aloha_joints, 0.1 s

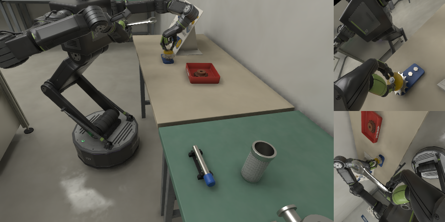R joints 85 77 -67 120 -34 63 -73, 342 -132 1103, -24 96 15, 27 21 -94, 1, tips 15 38 124, 24 55 126, 6 54 125, -10 43 55, -22 42 50. L joints 98 27 -95 70 132 -105 -110, 458 130 934, 0 -1 -100, 92 38 -1, 19, tips 16 -30 124, 25 -65 126, 5 -63 125, -10 -43 56, -22 -42 51. Torso joints 326. Base. Camera 793 -919 1325, -23 75 -61, 94 33 4
[1.703, 0.467, -1.651, 1.217, 2.301, -1.836, -1.919, 0.20, 0.016, -0.030, 0.124, 0.025, -0.065, 0.126, 0.005, -0.063, 0.125, -0.010, -0.043, 0.056, -0.022, -0.042, 0.051, 1.482, 1.341, -1.165, 2.096, -0.589, 1.102, -1.277, 0.01, 0.015, 0.038, 0.124, 0.024, 0.055, 0.126, 0.006, 0.054, 0.125, -0.010, 0.043, 0.055, -0.022, 0.042, 0.050, 0.326, 0.000, 0.000, 0.000]

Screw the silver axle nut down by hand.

[1.704, 0.592, -1.642, 1.341, 2.327, -1.621, -1.598, 0.29, 0.016, -0.026, 0.125, 0.024, -0.068, 0.126, 0.005, -0.067, 0.125, -0.010, -0.042, 0.061, -0.022, -0.041, 0.054, 1.484, 1.339, -1.164, 2.096, -0.590, 1.102, -1.275, 0.00, 0.017, 0.051, 0.120, 0.022, 0.044, 0.122, 0.006, 0.049, 0.122, -0.010, 0.043, 0.056, -0.022, 0.042, 0.051, 0.326, 0.000, 0.000, 0.000]
